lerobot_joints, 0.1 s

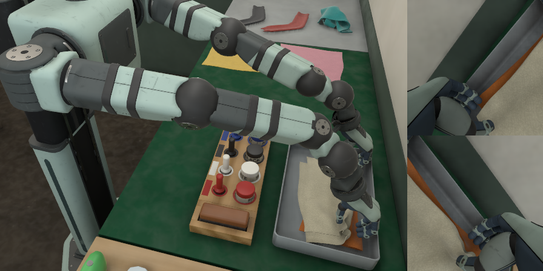R joints 90 -5 34 23 35 -27 -33, 705 -127 36, -14 -1 -99, 99 1 -14, 29, tips 13 18 104, 18 60 105, 3 61 105, -10 60 102. L joints 87 -15 9 19 21 -38 -5, 704 67 36, -14 0 -99, -99 -2 14, 29, tips 13 -18 105, 17 -60 105, 3 -60 105, -11 -59 102. Torso joints 737. Base. Camera 529 -642 681, -22 72 -66, 96 29 -1
{"right_j1.pos": 89.5, "right_j2.pos": -4.6, "right_j3.pos": 33.7, "right_j4.pos": 23.3, "right_j5.pos": 35.2, "right_j6.pos": -26.6, "right_j7.pos": -33.1, "right_grip.pos": 36, "right_thumb_x.pos": 12.5, "right_thumb_y.pos": 18.4, "right_thumb_z.pos": 104.5, "right_index_x.pos": 17.6, "right_index_y.pos": 60.3, "right_index_z.pos": 105.4, "right_middle_x.pos": 3.3, "right_middle_y.pos": 60.5, "right_middle_z.pos": 105.1, "right_ring_x.pos": -10.3, "right_ring_y.pos": 60.2, "right_ring_z.pos": 102.4, "left_j1.pos": 87.3, "left_j2.pos": -14.6, "left_j3.pos": 9.2, "left_j4.pos": 18.5, "left_j5.pos": 20.9, "left_j6.pos": -37.5, "left_j7.pos": -4.7, "left_grip.pos": 37, "left_thumb_x.pos": 12.6, "left_thumb_y.pos": -18.0, "left_thumb_z.pos": 104.6, "left_index_x.pos": 17.4, "left_index_y.pos": -59.8, "left_index_z.pos": 105.0, "left_middle_x.pos": 3.2, "left_middle_y.pos": -60.4, "left_middle_z.pos": 105.2, "left_ring_x.pos": -10.6, "left_ring_y.pos": -59.2, "left_ring_z.pos": 101.8, "t1.pos": 737.4, "forward.pos": 0.0, "left.pos": 0.0, "turn_left.pos": 0.0}

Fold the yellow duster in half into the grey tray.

{"right_j1.pos": 90.3, "right_j2.pos": -4.3, "right_j3.pos": 34.1, "right_j4.pos": 24.1, "right_j5.pos": 35.6, "right_j6.pos": -26.4, "right_j7.pos": -33.3, "right_grip.pos": 35, "right_thumb_x.pos": 12.6, "right_thumb_y.pos": 19.0, "right_thumb_z.pos": 104.5, "right_index_x.pos": 17.6, "right_index_y.pos": 60.4, "right_index_z.pos": 104.7, "right_middle_x.pos": 3.3, "right_middle_y.pos": 60.3, "right_middle_z.pos": 105.0, "right_ring_x.pos": -11.0, "right_ring_y.pos": 59.7, "right_ring_z.pos": 101.9, "left_j1.pos": 88.9, "left_j2.pos": -14.4, "left_j3.pos": 10.0, "left_j4.pos": 20.9, "left_j5.pos": 21.0, "left_j6.pos": -36.6, "left_j7.pos": -4.6, "left_grip.pos": 35, "left_thumb_x.pos": 12.5, "left_thumb_y.pos": -18.8, "left_thumb_z.pos": 104.0, "left_index_x.pos": 17.4, "left_index_y.pos": -60.5, "left_index_z.pos": 104.6, "left_middle_x.pos": 3.3, "left_middle_y.pos": -60.2, "left_middle_z.pos": 104.6, "left_ring_x.pos": -10.5, "left_ring_y.pos": -59.6, "left_ring_z.pos": 101.7, "t1.pos": 737.6, "forward.pos": 0.0, "left.pos": 0.0, "turn_left.pos": 0.0}
